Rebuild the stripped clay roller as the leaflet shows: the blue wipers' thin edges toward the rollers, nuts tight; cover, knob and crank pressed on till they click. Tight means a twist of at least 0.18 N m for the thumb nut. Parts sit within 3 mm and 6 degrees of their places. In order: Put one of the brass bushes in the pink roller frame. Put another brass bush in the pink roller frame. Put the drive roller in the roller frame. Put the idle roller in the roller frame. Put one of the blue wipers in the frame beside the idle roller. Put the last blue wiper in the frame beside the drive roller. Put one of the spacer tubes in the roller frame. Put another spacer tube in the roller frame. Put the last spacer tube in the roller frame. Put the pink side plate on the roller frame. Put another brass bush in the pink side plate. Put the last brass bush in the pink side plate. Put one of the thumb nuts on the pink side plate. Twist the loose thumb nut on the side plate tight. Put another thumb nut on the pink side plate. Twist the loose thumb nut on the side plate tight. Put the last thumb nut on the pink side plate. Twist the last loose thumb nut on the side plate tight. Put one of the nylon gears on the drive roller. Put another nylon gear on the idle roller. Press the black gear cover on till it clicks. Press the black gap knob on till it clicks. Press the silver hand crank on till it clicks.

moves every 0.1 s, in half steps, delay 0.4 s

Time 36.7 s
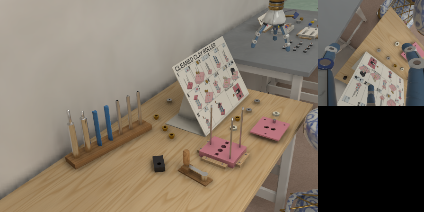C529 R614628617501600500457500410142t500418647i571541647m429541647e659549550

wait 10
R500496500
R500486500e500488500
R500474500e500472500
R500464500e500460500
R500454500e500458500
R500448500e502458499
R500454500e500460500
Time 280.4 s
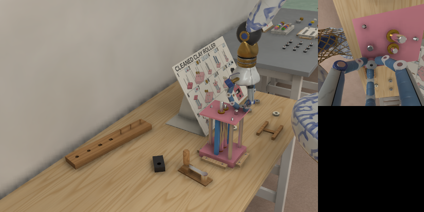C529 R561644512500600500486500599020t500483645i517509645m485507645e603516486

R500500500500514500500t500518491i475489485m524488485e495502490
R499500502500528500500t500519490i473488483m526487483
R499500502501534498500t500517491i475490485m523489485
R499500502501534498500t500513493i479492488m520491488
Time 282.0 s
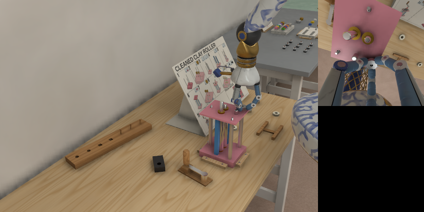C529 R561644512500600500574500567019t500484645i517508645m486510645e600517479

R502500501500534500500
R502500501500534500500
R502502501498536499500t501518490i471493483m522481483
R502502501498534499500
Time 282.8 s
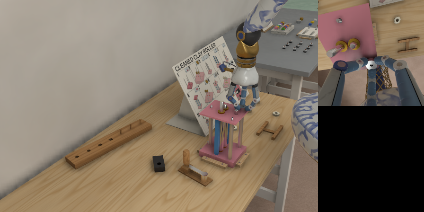C529 R561644512500600500598500520019t500484645i517507645m487511645e598518475

R502500501500512500500
R500500500500500500500
Rt501519489i470495483m520478483
hold
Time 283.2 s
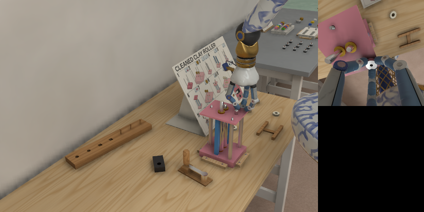C529 R561644512500600500600500505018t500484645i517507645m487511645e597519474

hold
hold
Rt501517490i474491484m521482484
Rt500508496i488496494m509491494
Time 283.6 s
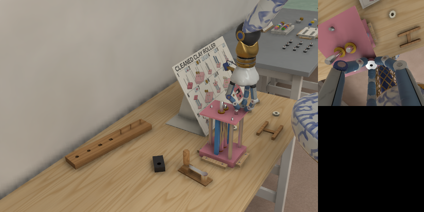C529 R561644512500600500600500503018t500483645i516508645m486510645e597519474

Rt500499500i500499500m500500501
Ri501501500m499500500
Rt500499500m498500500
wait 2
R502474501i499501500
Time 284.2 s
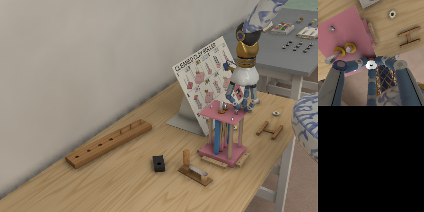C529 R561644512500600500600500503021t500482645i517509645m486511646e597519474

R503452507500496500500t500498500i501502500m498500500
R509458523500486500500t500497500i502502500m497502500
R514478540500476500500t500496501i503502501m496502501
R518502557500470500500t500495501i504502501m495502501
R523520563500466500500t500496501
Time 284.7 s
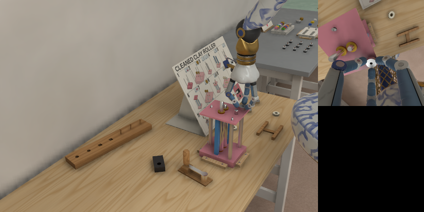C529 R561640513500600500600500503023t500481645i518510645m484511646e599518473

R524528566500464500500
R523532567502462501500t500498500m498500500
R523532567502462501500
R523532567502462501500t500499500i501500500
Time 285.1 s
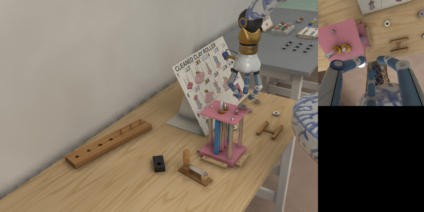C529 R565637522500600500598500522032t500476646i521512646m480513646e603516478

R524532566502464501500
R524532566502464501500
R524532566500462500500
R523532567500462500500
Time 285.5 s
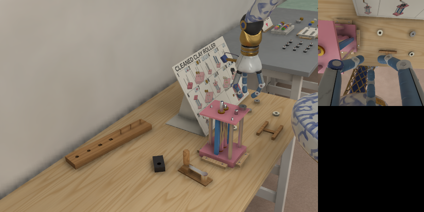C529 R570644537500600500587500549036t500474646i522513646m477513646e597519489

R525532569502464501500
R525532569501464503500
R523532567501462503500
R523536567502462501500
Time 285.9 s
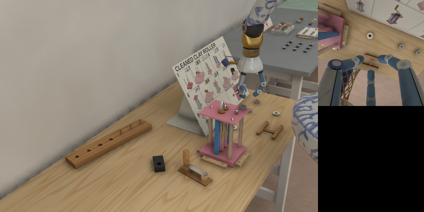C529 R575651552501600500570500572037t500473646i523513646m477513646e594524502

R523542567502464501500
R524550566502464501500
R523564560502468501500
R518574550502472501500
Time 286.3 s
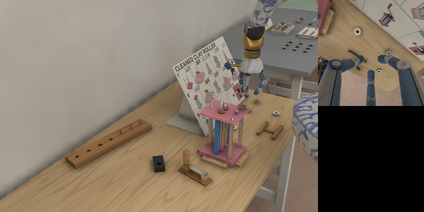C529 R581659566500600499547500588037t500473646i523513646m477513646e595531517

R511566531502482501500
R504550512
R501526503
R500508500502500501500
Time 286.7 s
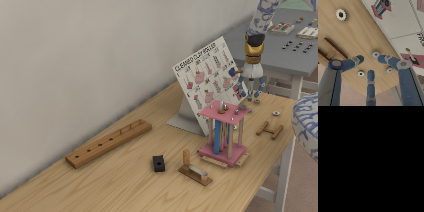C529 R586672580501600499523501597037t500473646i523513646m477513646e596541532

hold
hold
R501518503
R499536504
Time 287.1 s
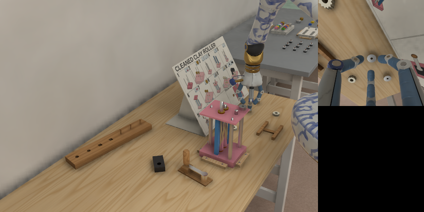C529 R587681583501600500517500599037t500473646i523513646m477513646e597550539

R499536504
R502526501
R501514498
R500506500
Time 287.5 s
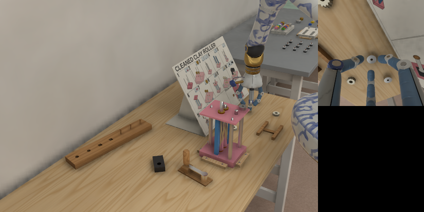C529 R587684583501600500517500599037t500473646i523513646m477513646e597551540

hold
Rt500502500i498499500m502499500
Rt500504500i496498500m504498500
hold
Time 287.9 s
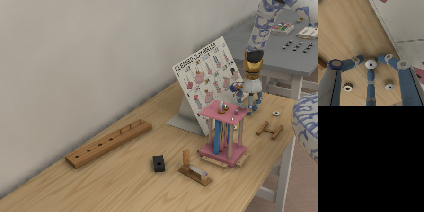C529 R587688583501600500517500599037t500473646i523513646m477513646e596555542

Rt500504500i496498500m504498500
Rt500504500i496498500m504498500
Rt500504500i496498500m504498500
Rt500504500i496498500m504497500
Rt500499500i498499500m502499500
